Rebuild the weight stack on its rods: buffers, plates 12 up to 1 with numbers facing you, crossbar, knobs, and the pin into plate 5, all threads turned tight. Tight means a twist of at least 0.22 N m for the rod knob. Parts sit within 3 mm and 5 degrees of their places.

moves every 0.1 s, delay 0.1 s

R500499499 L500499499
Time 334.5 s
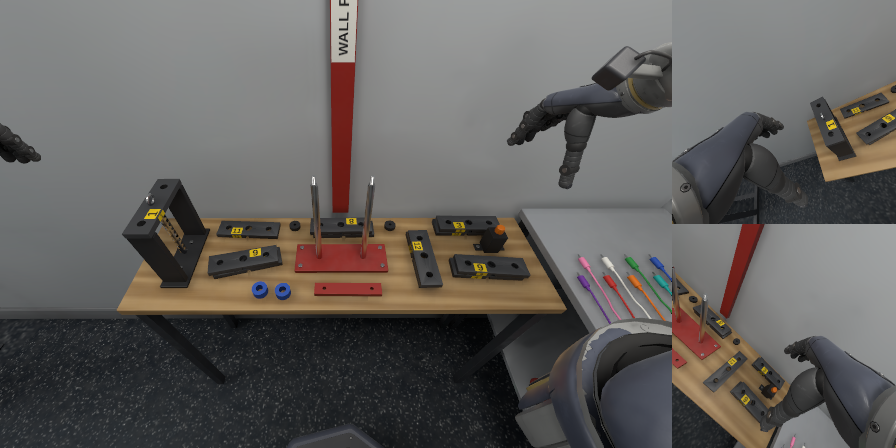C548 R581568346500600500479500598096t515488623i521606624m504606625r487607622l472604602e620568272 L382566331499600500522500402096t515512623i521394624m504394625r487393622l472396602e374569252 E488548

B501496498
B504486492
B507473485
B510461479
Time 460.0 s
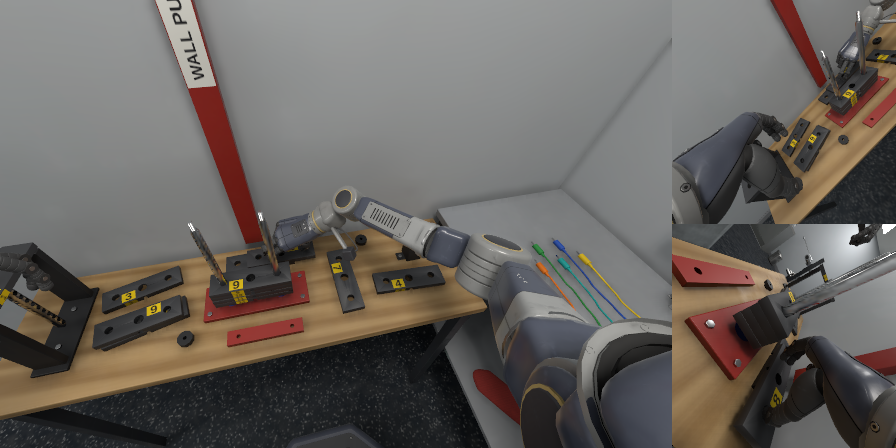C548 R466652364465589527413479456077t519496623i524588625m507588625r490540566l479539559e564599315 L391592293500600500495500400067t515495624i524412626m506412625r491460566l478461560e382553190 E488548

R501489499t497506501
Rt497508501
Rt498507501
hold
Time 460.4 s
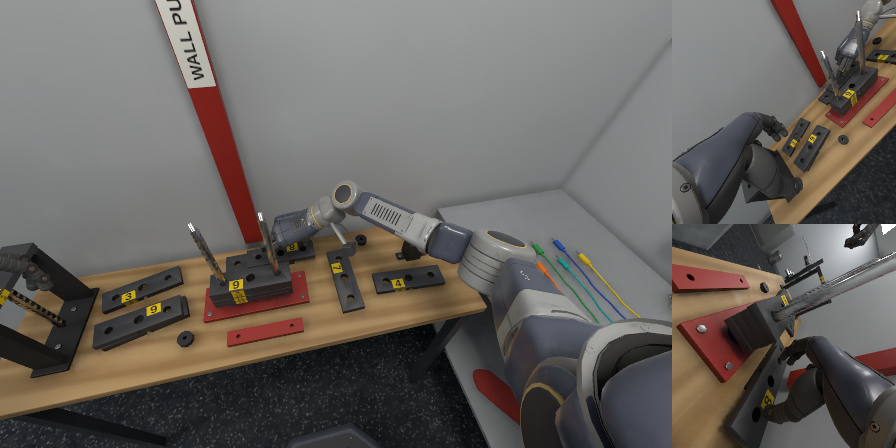C548 R466649364465589528413479456070t515503624i524588625m507588625r490540566l479539559e565598316 L391592293500600500495500400067t515495624i524412626m506412625r491460566l478461560e382554190 E488548

hold
R501493497499504497500e504489506
R500486495497509493500
R499482494496512491500
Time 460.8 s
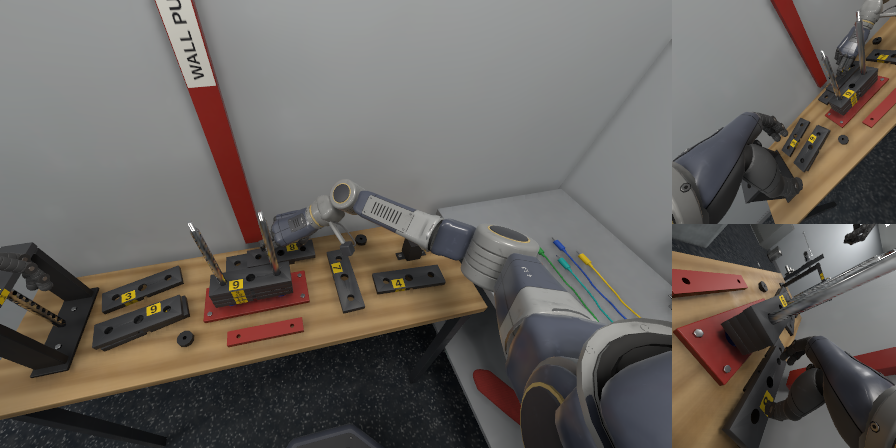C548 R466647363469591528410482460068t515505625i524588625m507588625r490540566l479539559e565596317 L391592293500600500495500400067t515495624i524412626m506412625r491460566l478461560e382553190 E488548

R498480493496514491500
R498479493496515490500
R499479493495515490500
R499479493495515490500e488459512
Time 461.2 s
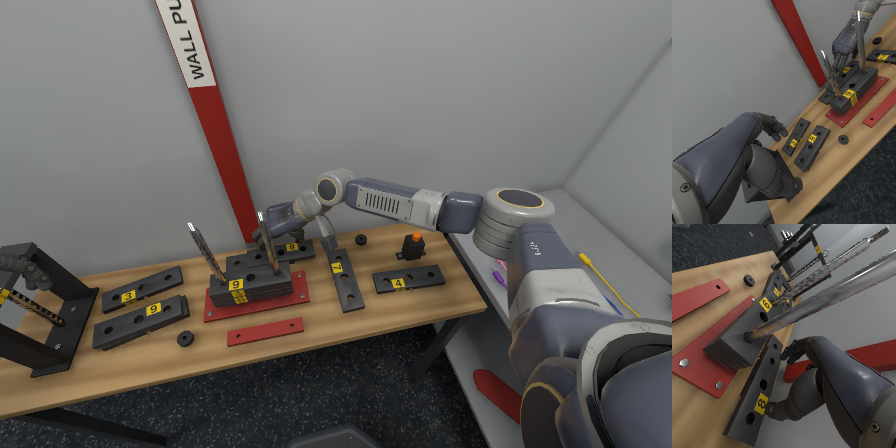C548 R466639360489596526402494481068t515505625i524588625m507588625r490540566l479539559e567582323 L391592293500600500495500400067t515495624i524412626m506412625r491460566l478461560e382553190 E488548

R498479493495515489500
R498479493495515490500
R498480493495515490500
R499480493495515490500
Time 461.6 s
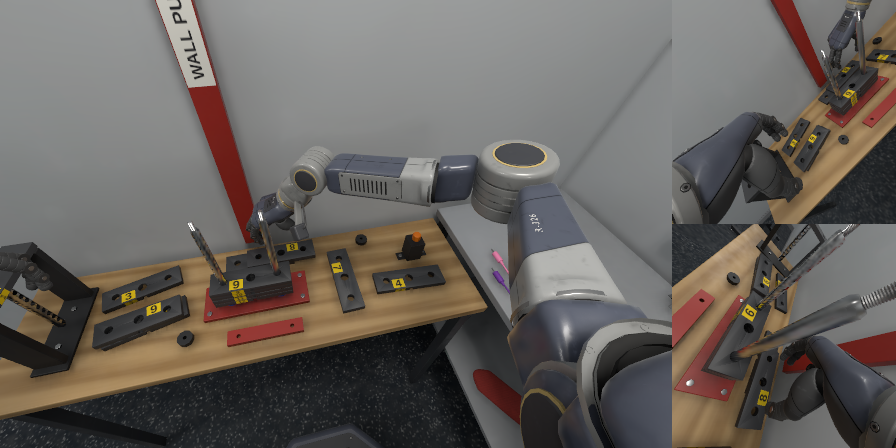C548 R466629357513598518401512506068t515505625i524588625m507588625r490540566l479539559e559561327 L391592293500600500495500400067t515495624i524412626m506412625r491460566l478461560e382553190 E488548

R499480494495515490500
R499481494495515490500e475475500
R499482495495516490500
R499484496496516491500
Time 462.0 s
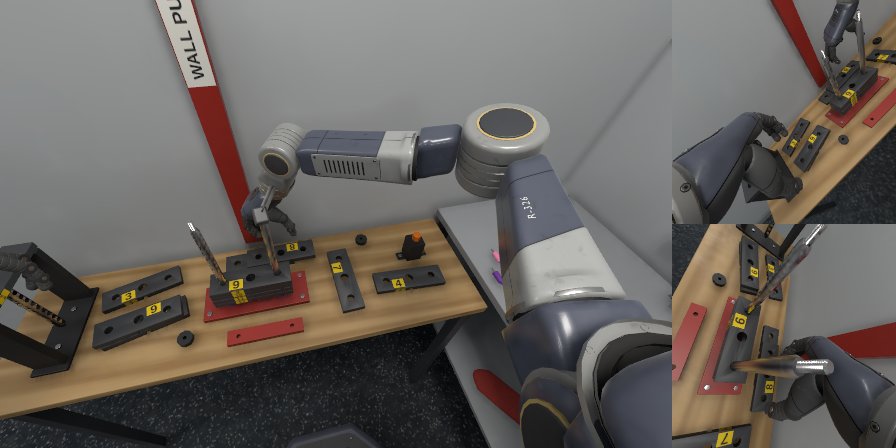C548 R465621354530595505408528528068t515505625i524588625m507588625r490540566l479539559e549551327 L391592293500600500495500400067t515495624i524412626m506412625r491460566l478461560e382553190 E488548

R499487497497516493500
R500492498497517496500
R501497500498518498500
R501504503499518501500e493497499
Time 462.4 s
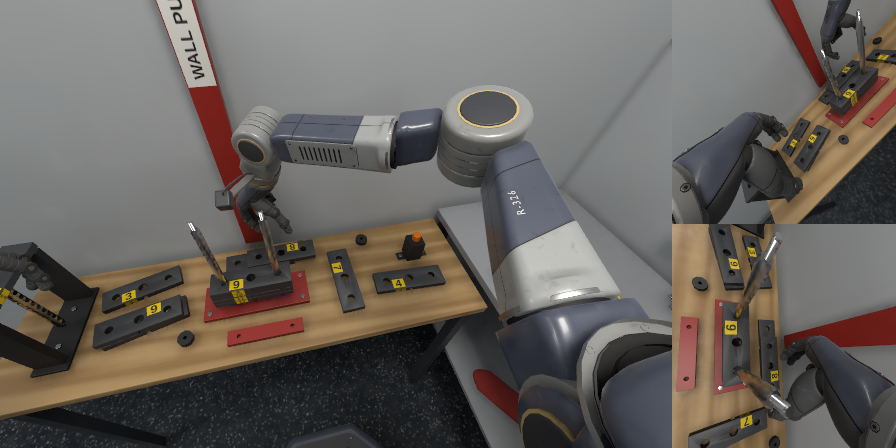C548 R465617353537593493419536546068t515505625i524588625m507588625r490540566l479539559e543547326 L391592293500600500495500400067t515495624i524412626m506412625r491460566l478461560e383553190 E488548

R500509505500518504500
R500514506502517507500
R501519507504516508500
R502522508504515509500
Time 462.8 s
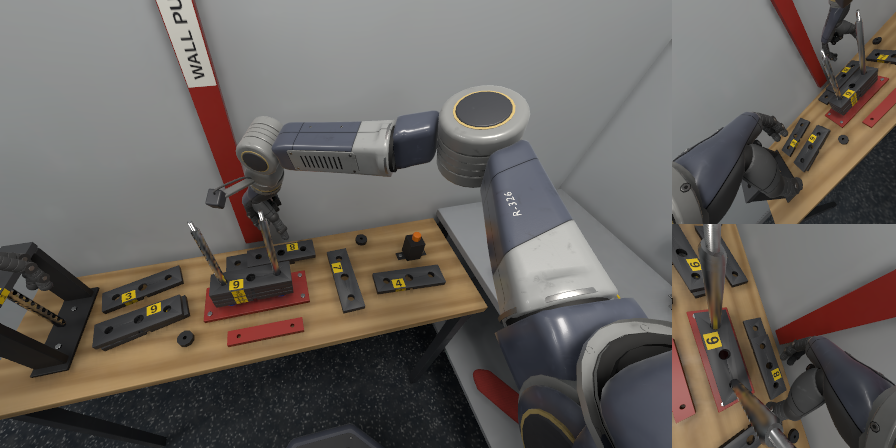C548 R464624356526596486434528569068t515505625i524588625m507588625r490540566l479539559e544548327 L391592293500600500495500400067t515495624i524412626m506412625r491460566l478461560e383553190 E488548

R502522508504515510500
R501522507504515511500e507506501
R501522508505515510500e503507501
R501522508505515510500e503510501
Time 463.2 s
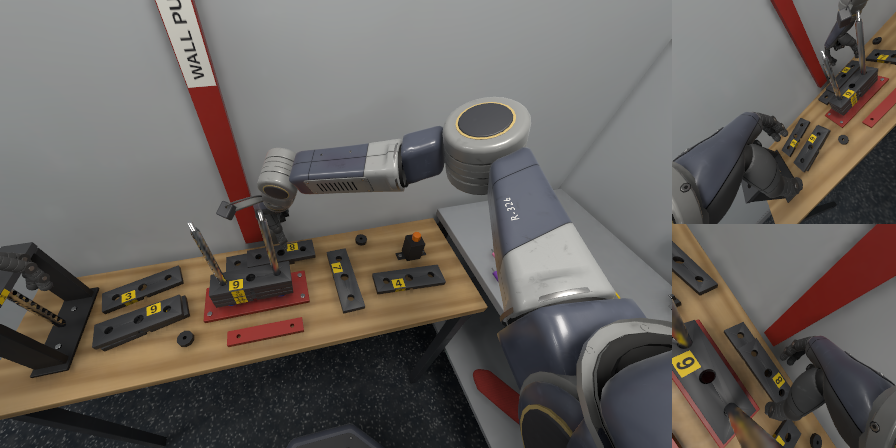C548 R464634360508599488448514584068t515505625i524588625m507588625r490540566l479539559e546552327 L391592293500600500495500400067t515495624i524412626m506412625r491460566l478461560e382553190 E488548

R500522507504515510500
R501522507504516510500
R501522507504515510500
R500519506504513509500
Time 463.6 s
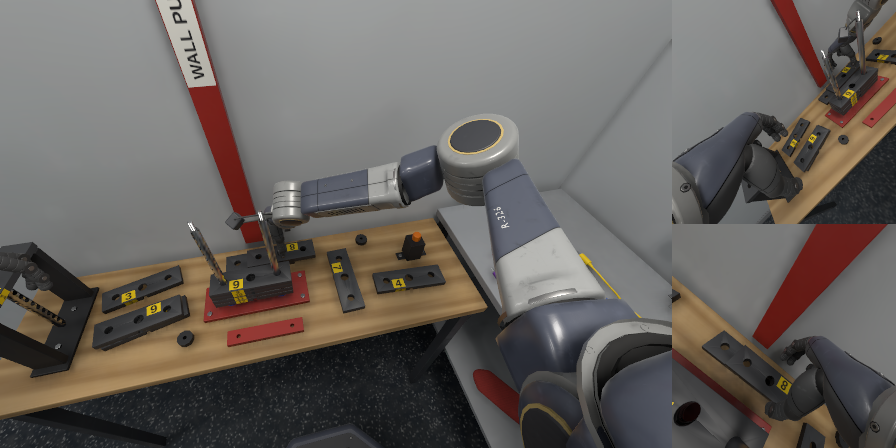C548 R463644364491599495468502595068t515505625i524588625m507588625r490540566l479539559e547559328 L391592293500600500495500400067t515495624i524412626m506412625r491460566l478461560e383553190 E488548

R501515505504511507500
R501508502502506504500
hold
hold
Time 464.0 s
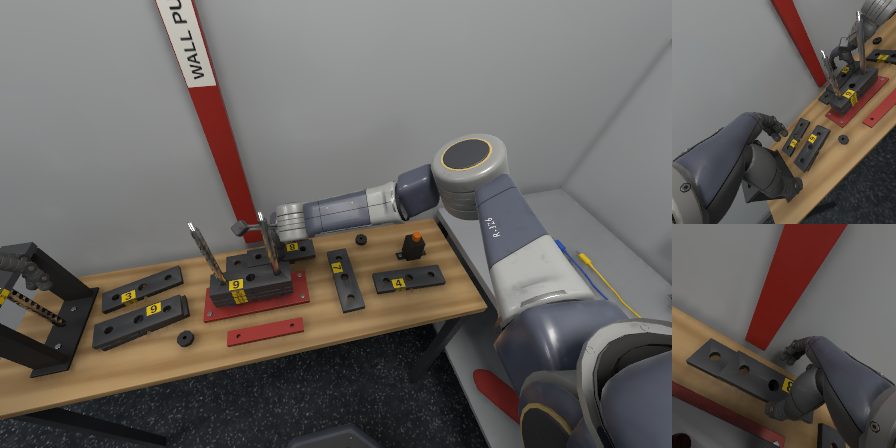C548 R463648366484599499477497597068t515505625i524588625m507588625r490540566l479539559e547564328 L391592293500600500495500400067t515495624i524412626m506412625r491460566l478461560e383553190 E488548

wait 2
R501505500e495501500
R501511499500501500500
R501514499
R501514499
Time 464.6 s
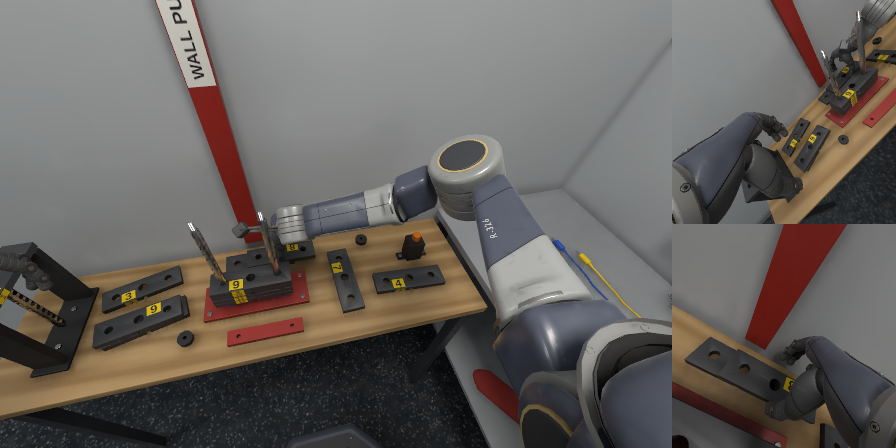C548 R462652366484599499478498598068t515505625i524588625m507588625r490540566l479539559e546566328 L391592293500600500495500400067t515495624i524412626m506412625r491460566l478461560e383553190 E488548

R502513499
R502510500
R501506499
hold
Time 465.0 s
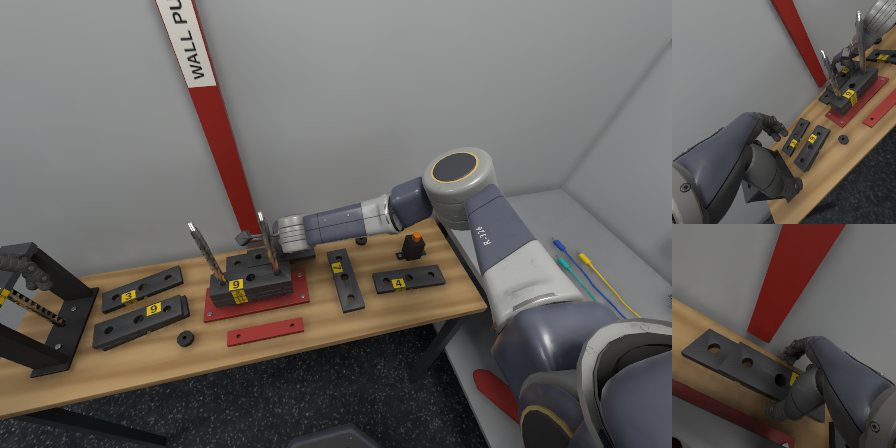C548 R463657366484599499478497598068t515505625i524588625m507588625r490540566l479539559e545569327 L391592293500600500495500400067t515495624i524412626m506412625r491460566l478461560e382553190 E488548

hold
hold
Rt500508500i500492500m500492500
Rt500511500i500488500m500488500
Rt500511500i500488500m500488500
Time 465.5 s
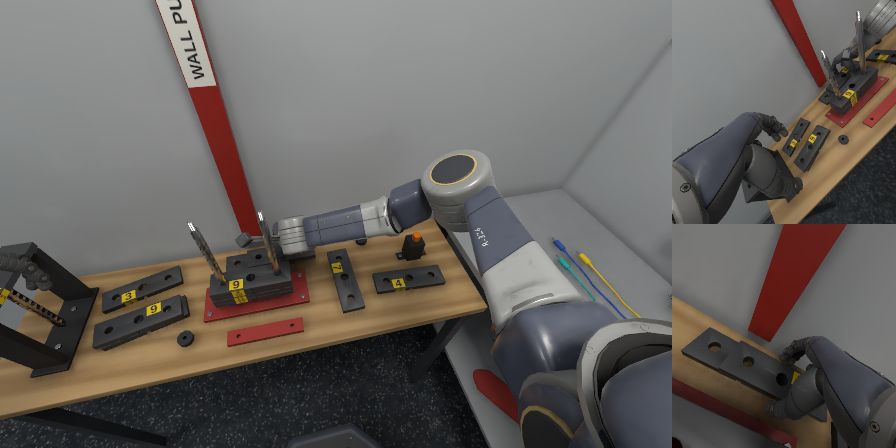C548 R463657366484599499478497598059t515509625i524584625m507583625r490540566l479539559e545569327 L391592293500600500495500400067t515495624i524412626m506412625r491460566l478461560e383553190 E488548

Rt500510500
Rt500506499i499497499m499497499
Rt501521496i498490498m499491497r500500497l500500498
Rt503535491i498483497m499484495
Rt503537490i498481497m500482495r500500497l501500497
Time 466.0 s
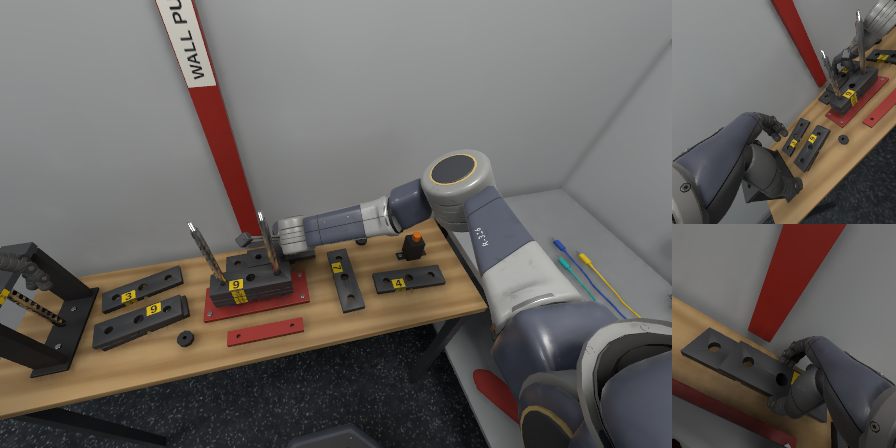C548 R463657366484599499478497598050t515514624i524579625m506579625r490540565l479539559e545569327 L391592293500600500495500400067t515495624i524412626m506412625r491460566l478461560e383553190 E488548

R501496500t503538489i498478496m500479494r500500497
R501490500r500500497l501501498
R501481500r500500497l500500498e503485501
R501470500t504540488r500500497l500500498e503480502
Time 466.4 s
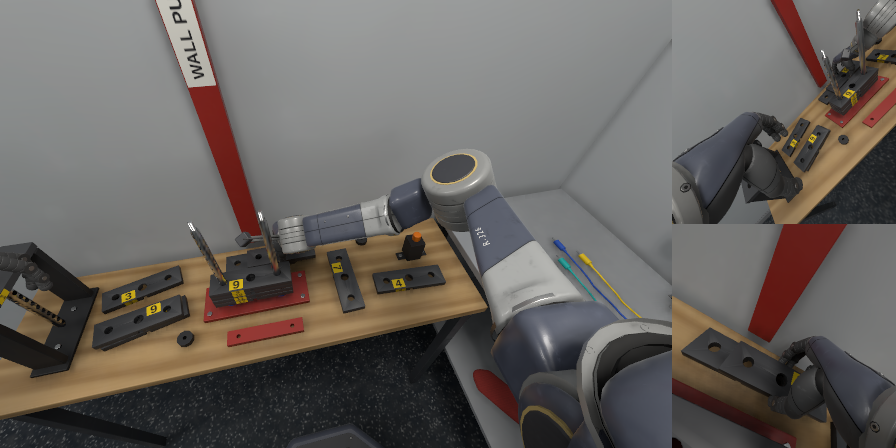C548 R463657365484599499478498598048t515514625i523578626m507578625r490540561l479540556e545569327 L391592293500600500495500400067t515495624i524412626m506412625r491460566l478461560e383553190 E488548

R501458499e508474502
R501450498i499480496r500501498l500501498e509471500
R500445499e507469499
R502445499e507471498
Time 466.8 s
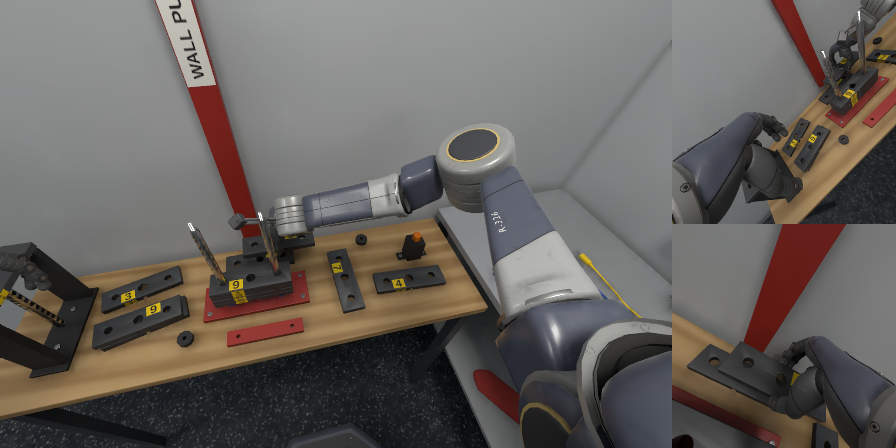C548 R463641366484599499478497598048t515514625i524577626m507578625r490540559l479540553e548558327 L391591293500600500495500400067t515495624i524412626m506412625r491460566l478461560e383553190 E488548

R501442500r500501499l500501499e507468496
R501443499e506471495
R502443498e505473494
R503443498500499500500t505540488r499501499l500501499e508472492
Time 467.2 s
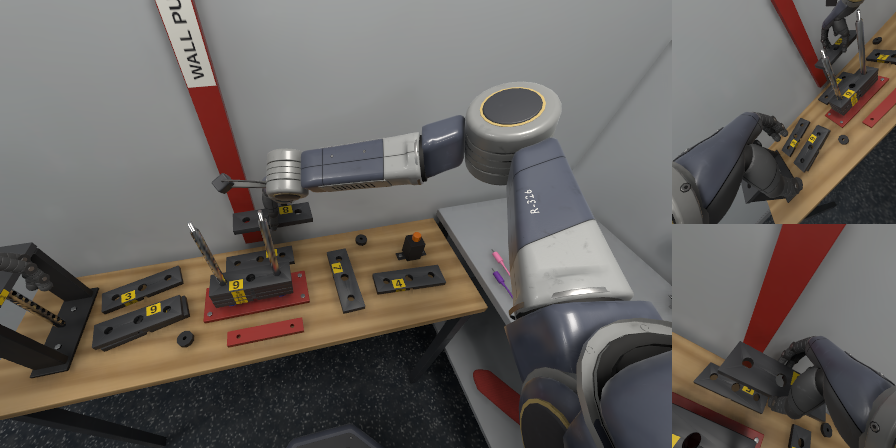C548 R463618365484599499478497598048t514514625i525577626m507578626r490541557l478541552e552545326 L391592293500600500495500400067t515495624i524412626m506412625r491460566l478461560e383553190 E488548

R507444497500497500500e511474491
R512445495500496500500e518484493
R519452492500493500500e527499496
R526462490500490501500e534507496
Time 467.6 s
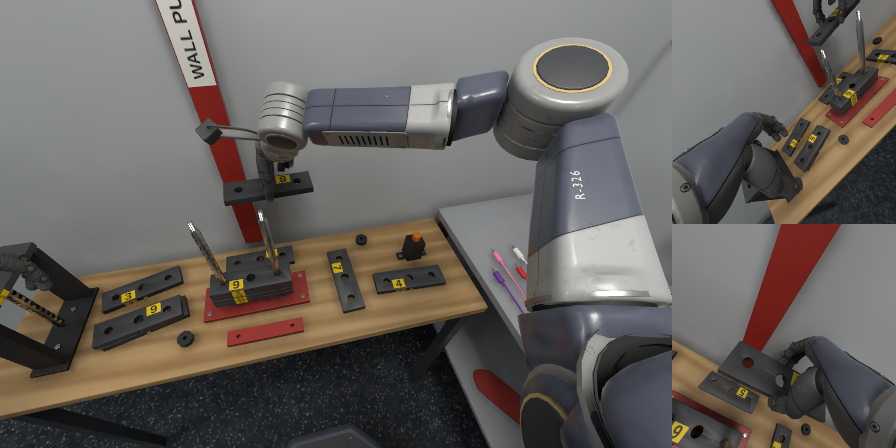C548 R465594364484599499475497597048t515514625i525577626m507578625r490542556l478542551e558535322 L391592293500600500495500400067t515495624i524412626m506412625r491460566l478461560e383553190 E488548

R533475488500487501500e541510493
R539489485500485500500e546519491
R542502484500483500500e548530489
R540512484500482501500e544532486
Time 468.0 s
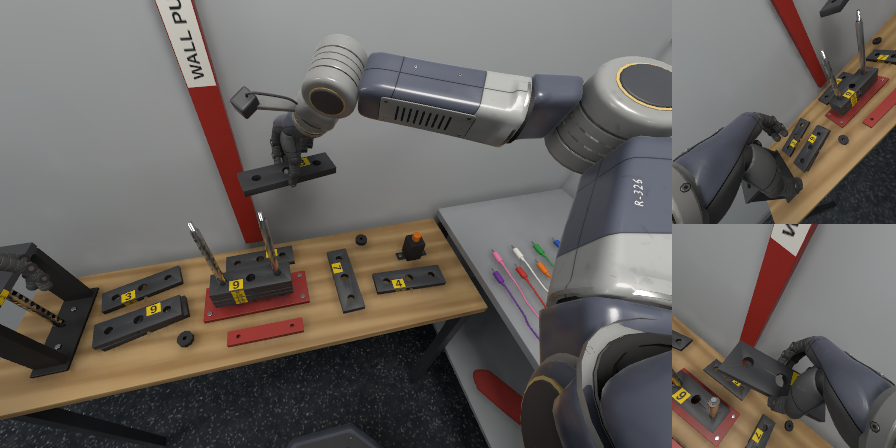C548 R481585358485599495454497589048t515514625i525577626m507578625r490542556l478542551e581543318 L391592293500600500495500400067t515495624i524412626m506412625r491460566l478461560e383553190 E488548

R534517486500482501500e538529484
R528520488500482500500e528529486
R522521491500481500500e519528489
R517522492499481500500e514528491
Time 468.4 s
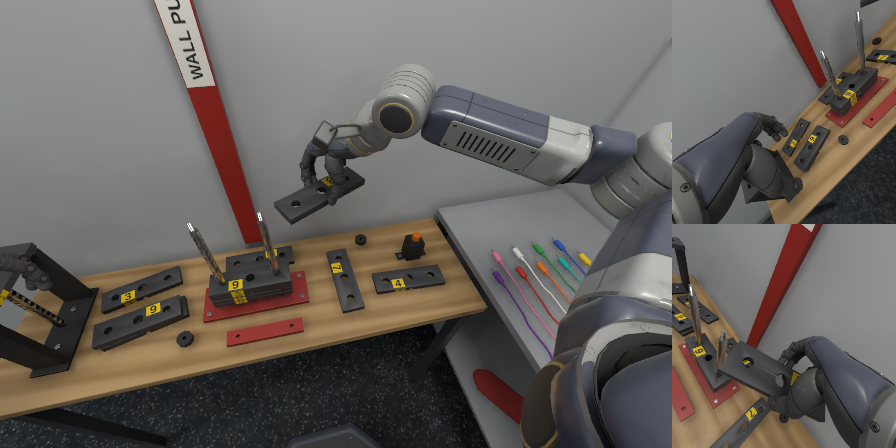C548 R495594353486599492431497573048t515514625i525577626m507578625r490542556l478542551e595557311 L391592293500600500495500400067t515495624i524412626m506412625r491460566l478461560e382553190 E488548

R515522494500482500500e510528492
R513523494500482500500e504527495
R510523495500482500500e501523497
R508524496500481500500e499522498
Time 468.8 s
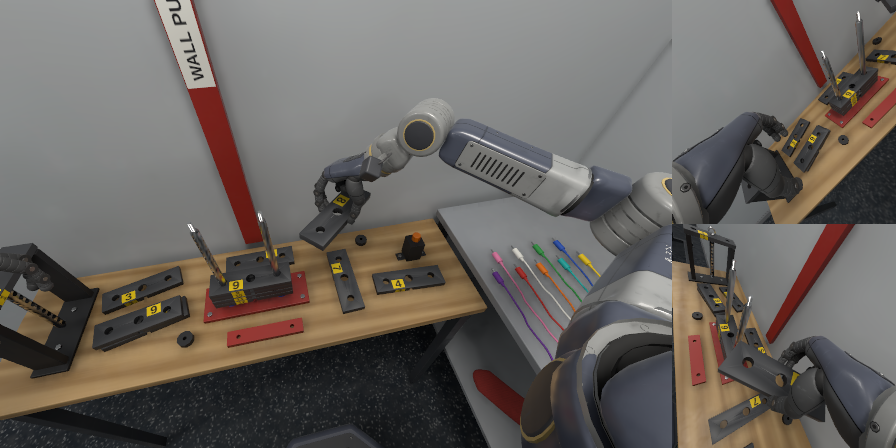C548 R501604351489599488416497554048t515514625i525577626m507578625r490542556l478542551e598567308 L391592293500600500495500400067t515495624i524412626m506412625r491460566l478461560e382554190 E488548

R507523496500481499500e494521501
R505523496500482499500e492520502
R504524497500482500500e491517503
R504524498501482500500e490514504
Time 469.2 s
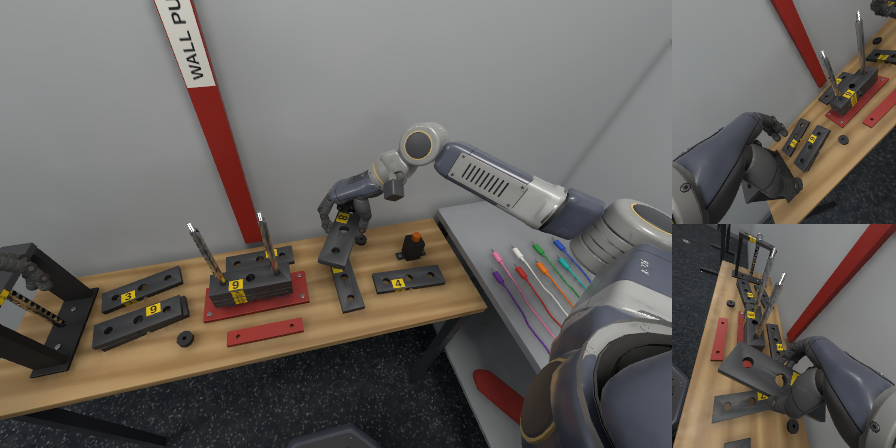C548 R504618349493599485403497525048t515514625i525577626m507578625r490542556l478542551e595579308 L391592293500600500495500400067t515495624i524412626m506412625r491460566l478461560e382554190 E488548

R503524498501481500500t506540488r500501499e487513506
R502524498500481500500e484513507
R500524499500482500500e483511508
R500524499500482500500e481509509
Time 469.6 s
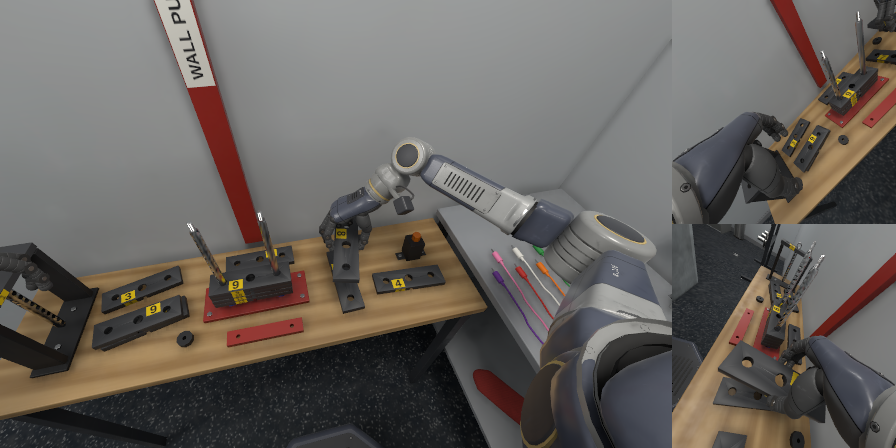C548 R505631349498599484400497496048t517514625i525577626m507577625r490543556l478542551e589585311 L391592293500600500495500400067t515495624i524412626m506412625r491460566l478461560e382554190 E488548

R500524499500482500500e480507510
R500524499501482500500e479506510
R500526498501482500500t502540488e478507509
R500528498500484500500e477507508
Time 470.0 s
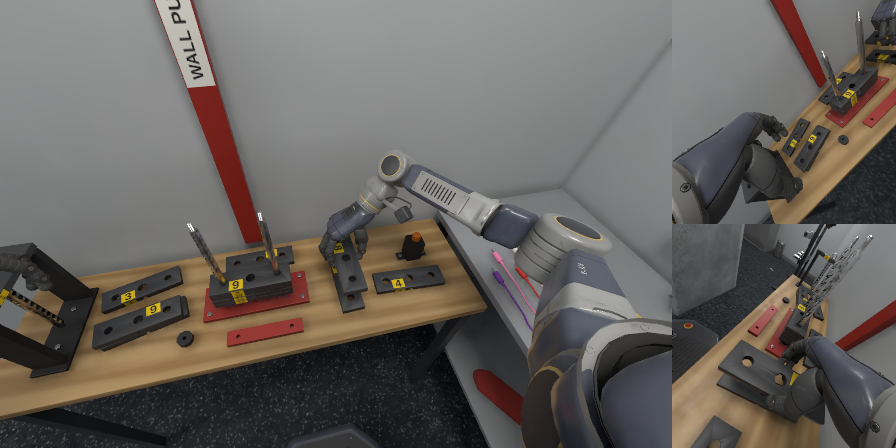C548 R505643349502599484405497469048t518514625i525578626m507577625r490543556l478542551e580589314 L391592293500600500495500400067t515495624i524412626m506412625r491460566l478461560e382553190 E488548

R500525499500488499500e480507506
R501519499501493499500e486506504
R501513499e492505501
R501508499e496503500
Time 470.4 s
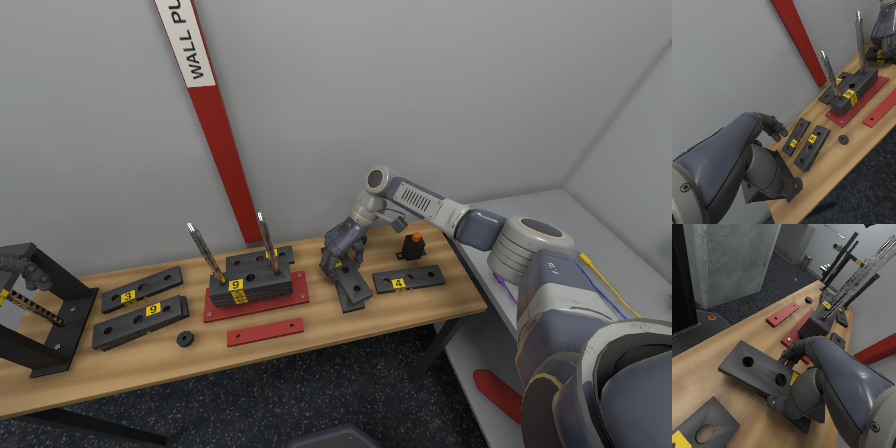C548 R505654349505599484411497455048t516514625i525577626m507577626r490543556l478542551e574591316 L391592293500600500495500400067t515495624i524412626m506412625r491460566l478461560e382553190 E488548

R501502499500500500500e497501501
Re498500501
hold
hold
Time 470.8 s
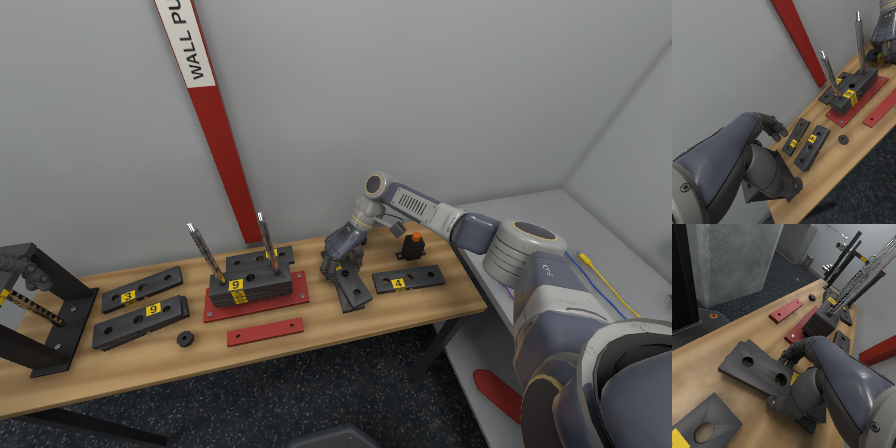C548 R505657349505599484411497454048t516514625i525577626m507577625r490543556l478542551e573593316 L391592293500600500495500400067t515495624i524412626m506412625r491460566l478461560e382553190 E488548

hold
R501500499t502531493i498485497m499485496 L510503501500502500500
Rt501511499i499495499m500495499 L521509504501505501500
Rt500499500i500501500m500501500 L533515509501508502500
Rt500498500i500502500m500502500 L542518512501510502500e489498521
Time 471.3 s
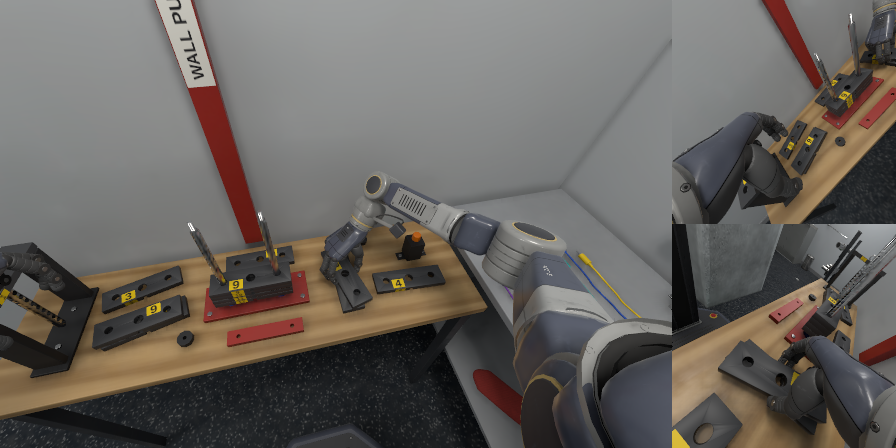C548 R505657349505599484411497454050t516513625i524578626m507578626r490543556l478542551e573593316 L397595295499600501490501401067t515495624i524412626m506412625r491460566l478461560e380555194 E488548

Rt500497500i500503500m500503500 L546521513502510502500e488497526
Rt500497500i500504500m500504500 L548522513502511502500e486499533
Rt500493500i500508500m500508500r500498504l501498503 L548521513502511502500
R500499499t499496500i500504500m500504500r500499503l501497504 L548521513502511502500
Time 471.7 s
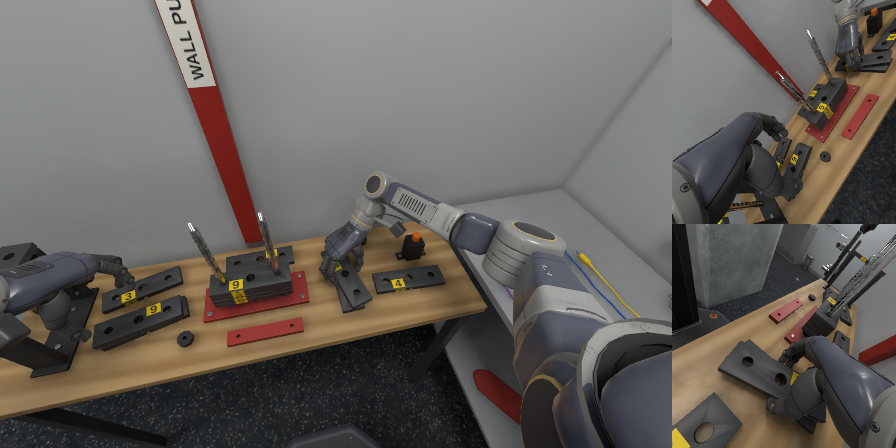C548 R505657349505599484411497454057t516510625i524582626m507582626r490543556l478542551e573593316 L415603300496600503475502403067t515495624i524412626m506412625r491460566l478461560e376554203 E488548

R501490499t499499500r500499506l500499503 L548522513501511502500
R503480499500502501500r500499504l500499502e509491501 L547522514501511502500
R511473497501507500500t500502500m499500500l500500502 L547521514502512502500
R520470494502512499500r500500502 L548521513502512502500
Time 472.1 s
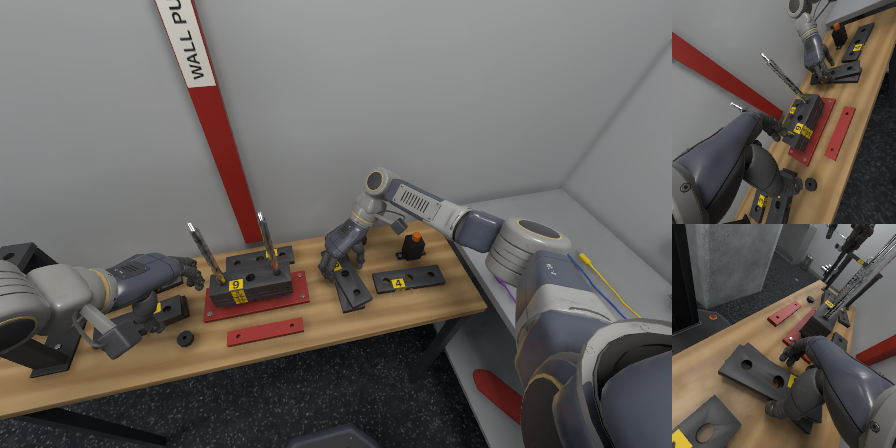C548 R506653349505599484411497455064t515506625i524586626m507586626r490541562l478540555e575591316 L436613307494600505459502409067t515495624i524412626m506412625r491460566l478461560e371557226 E488548

R525472493502516499500r500500502l501500502 L548521513502511503500e509520564
R526475493501518500500r500500502 L547521515502511502500e516518562
R527477492501517500500r500500502l500500502 L546522517502511502500
R527477492501517499500r500500502l500500502 L545521519502511502500
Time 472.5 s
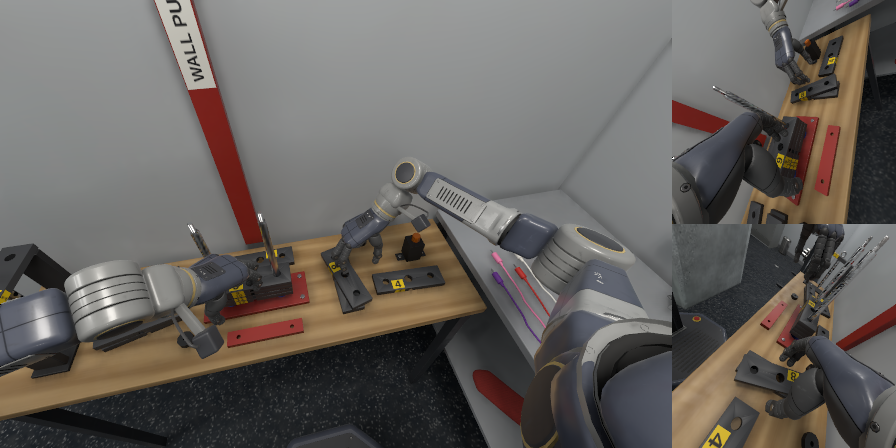C548 R515641347502599486403499477063t516507625i524586626m506586626r490540564l479539557e591588308 L456623314492599509443503418067t515495624i524412626m506412625r491460566l478461560e374566254 E488548

R526477493502518499500e530489475 L544520521502512502500
R526477492502518499500 L543521523503512501500
R526477492501517499500 L541520525503512501500e531511537
R526477492501517499500 L540519527503512501500e534506535
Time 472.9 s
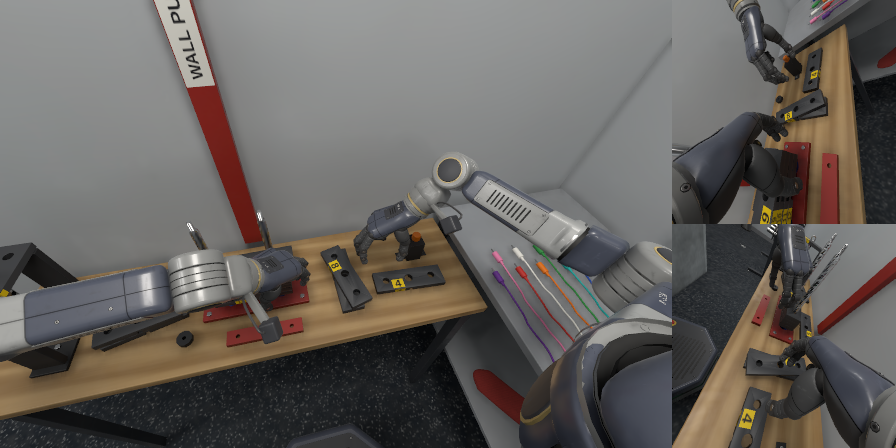C548 R527631343500599489400501504063t516507625i524586626m506586626r490540566l478539559e605584295 L476633323491599513430503429067t515495624i524412626m506412625r491460566l478461560e387573276 E488548

R526477493502517499500 L539519530503512501500e536505532
R526477493502517499500 L537519531502511501500e536505528
R526477492501518499500 L534518532502511501500e537503525
R525477492501518499500 L531516532503510500500e535501521
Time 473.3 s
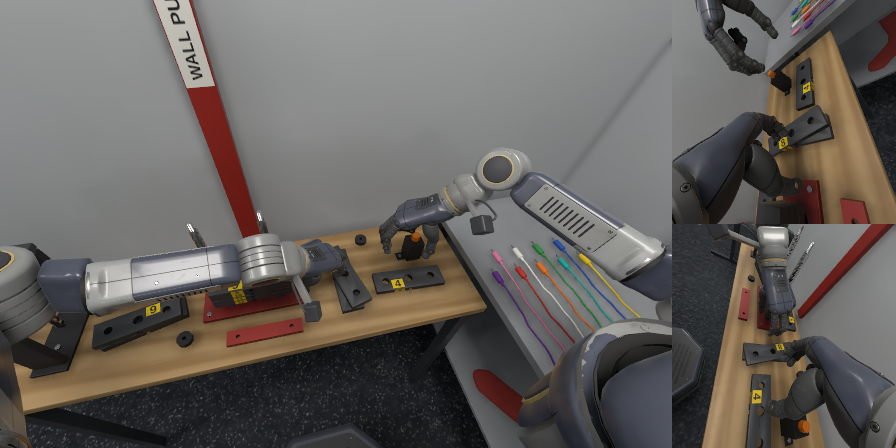C548 R540620340499600492406502534063t516507625i524586626m506586626r490540566l478539559e616578278 L496643338491598518417502445067t515495624i524412626m506412625r491460566l478461560e407576293 E488548

R525476492502517499500 L523511526503508500500
R525476492502517499500 L514506518502506499500
R525477492502517499500 L506502509
R524477492501517499500
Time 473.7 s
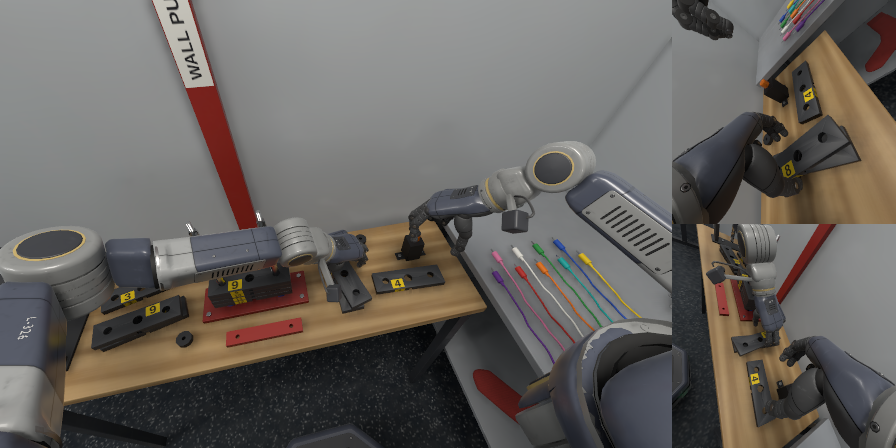C548 R551609337498600495419501558063t516507625i524586626m506586626r490540566l478539559e620573264 L505648348493597521411503455067t515495624i524412626m506412625r491460566l478461560e416576298 E488548

R524477492501517499500e506484473 L499498500501500500500
R525477492502518499500
R526477492502518499500
R525478492501517499500
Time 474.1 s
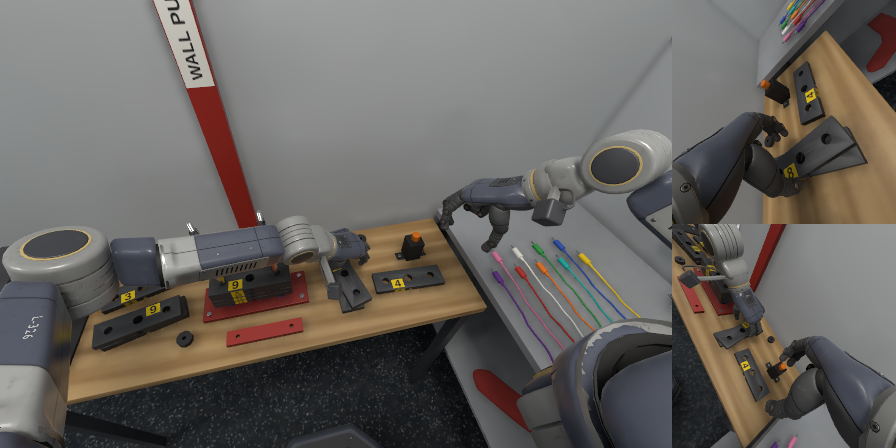C548 R563599335498600498438500578063t516507625i524586626m506586626r490540566l478539559e622567252 L505648349493597522411503455067t515495624i524412626m506412625r491460566l478461560e416576298 E488548

R520481494501514499500
R514485495501510499500e500496489
R507492497500505499500e500499497
Re500500502
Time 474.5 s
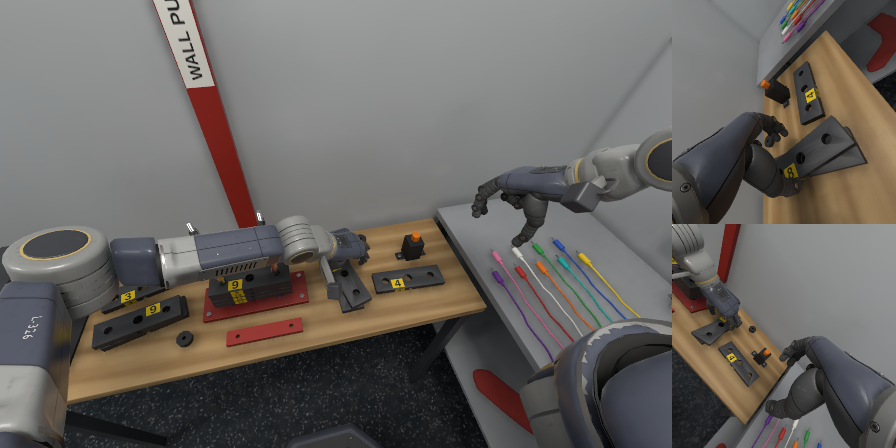C548 R571592332499600500454500589063t516507625i524586626m506586626r490540566l478539559e622564246 L505648349493597522411504455067t515495624i524412626m506412625r491460566l478461560e416576298 E488548

R500499499
R499499499500500500500 L500500498
R499499498
L499500498
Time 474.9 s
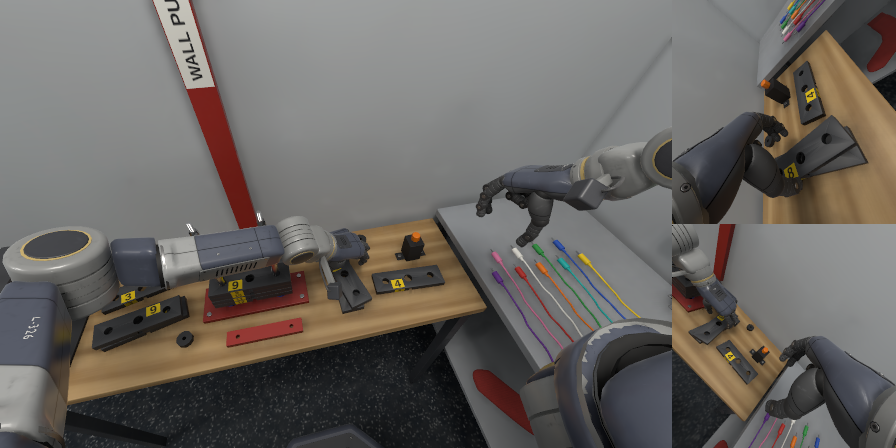C548 R572592332499600500454500589063t516507625i524586626m506586626r490540566l478539559e622565246 L505648349493597522411504455067t515495624i524412626m506412625r491460566l478461560e416577298 E488548

L499505499
L499511499500501500500
L499514498
L499515498
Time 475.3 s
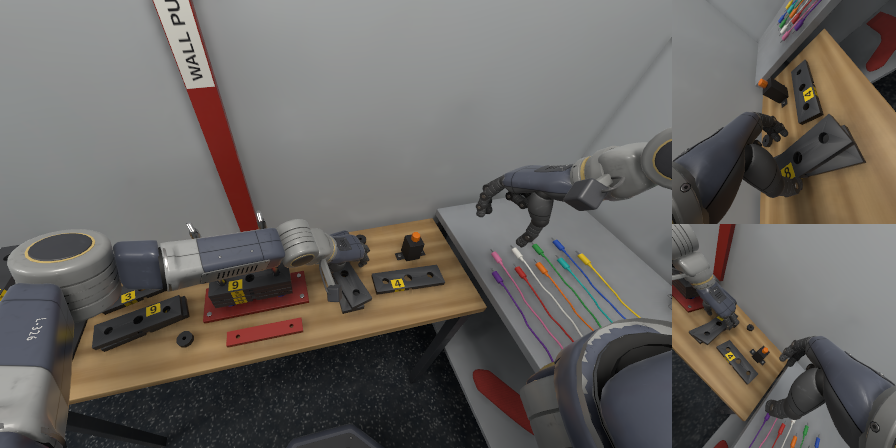C548 R572592332499600500454500589063t516507625i524586626m506586626r490540566l478539559e622565246 L505652349493597522411503455067t515495624i524412626m506412625r491460566l478461560e417579297 E488548

L499513499
L499511499
L499506499
hold
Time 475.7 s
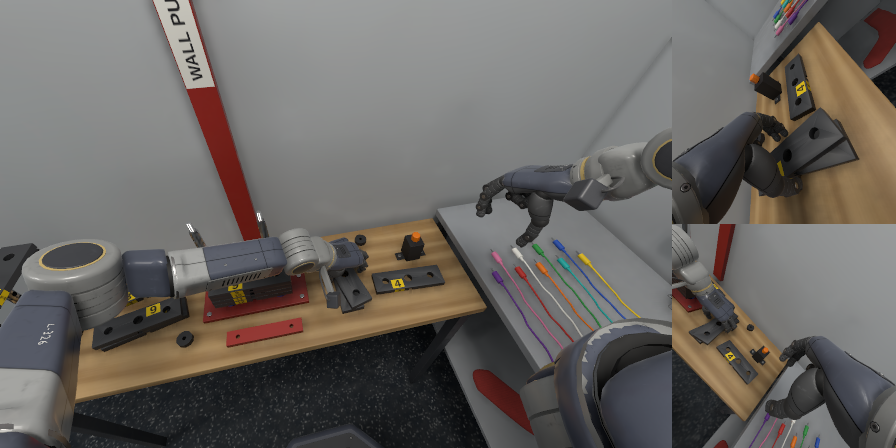C548 R572592332499600500454500589063t516507625i524586626m506586626r490540566l478539559e622565246 L505657349493597522411503455067t515495624i524412626m506412625r491460566l478461560e417582297 E488548

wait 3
Lt500491500i499508500m500508500
Lt500487500i499511500m500512500
Lt500488500i500511500m500512500
Lt500499500i500503500m500501500
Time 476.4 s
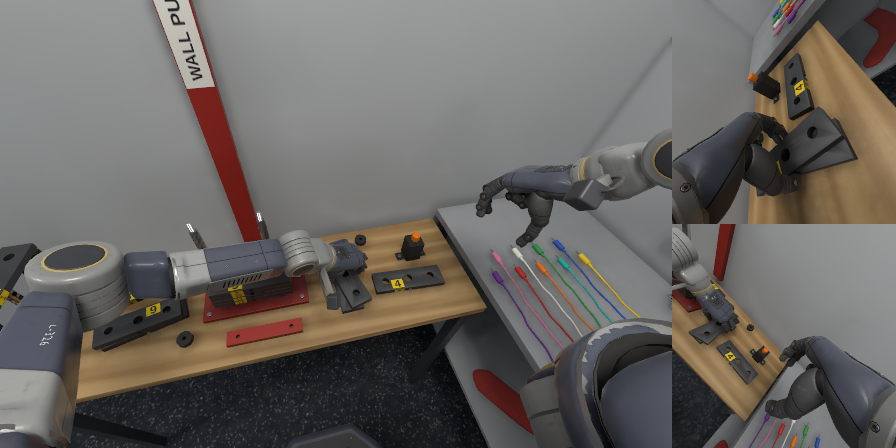C548 R572592332499600500454500589063t516507625i524586626m506586626r490540566l478539559e622565246 L505658349493597522410503456051t515486624i523420626m506419625r491460566l478461560e417582297 E488548

Lt501487498i499506499m500506498r500500499l501499499
R499499499 Lt502472494i499513498m500512496r499500497l501500497
Lt503462490i499518497m500518495l501500497
Lt503464490i499519496r500500497
